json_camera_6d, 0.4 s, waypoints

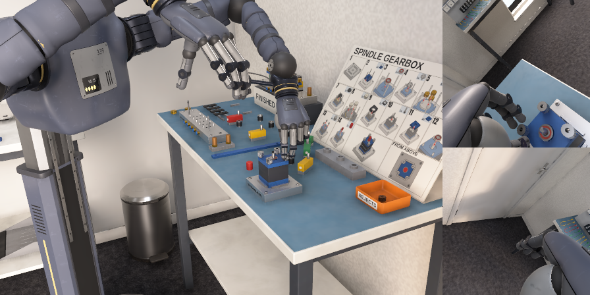R -15 -100 748, 5 92 38, 87 15 -47, 96, tips 15 -12 123, 21 106 124, 4 106 125, -13 107 122, -28 104 102. L 164 10 1169, 5 92 38, -10 -38 92, 17, tips 15 -30 124, 24 -63 126, 6 -62 125, -10 -40 66, -21 -39 59. Base. Camera 575, -5 -92 -38
{"right": {"position": [-0.015, -0.100, 0.748], "rotation": [0.490, -0.358, 0.795, 0.870, 0.145, -0.471], "gripper": 0.096, "thumb": [0.015, -0.012, 0.123], "index": [0.021, 0.106, 0.124], "middle": [0.004, 0.106, 0.125], "ring": [-0.013, 0.107, 0.122], "little": [-0.028, 0.104, 0.102]}, "left": {"position": [0.164, 0.010, 1.169], "rotation": [-0.994, 0.088, -0.072, -0.100, -0.378, 0.921], "gripper": 0.017, "thumb": [0.015, -0.030, 0.124], "index": [0.024, -0.063, 0.126], "middle": [0.006, -0.062, 0.125], "ring": [-0.010, -0.040, 0.066], "little": [-0.021, -0.039, 0.059]}, "base": [0.000, 0.000, 0.000]}

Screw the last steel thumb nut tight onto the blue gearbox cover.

{"right": {"position": [-0.015, -0.100, 0.748], "rotation": [0.490, -0.358, 0.795, 0.870, 0.145, -0.471], "gripper": 0.096, "thumb": [0.015, -0.012, 0.123], "index": [0.021, 0.106, 0.124], "middle": [0.004, 0.106, 0.125], "ring": [-0.013, 0.107, 0.122], "little": [-0.028, 0.104, 0.102]}, "left": {"position": [0.162, 0.010, 1.168], "rotation": [-0.859, 0.235, -0.455, -0.510, -0.311, 0.802], "gripper": 0.017, "thumb": [0.015, -0.031, 0.124], "index": [0.024, -0.063, 0.126], "middle": [0.006, -0.062, 0.125], "ring": [-0.010, -0.040, 0.066], "little": [-0.022, -0.039, 0.059]}, "base": [0.000, 0.000, 0.000]}
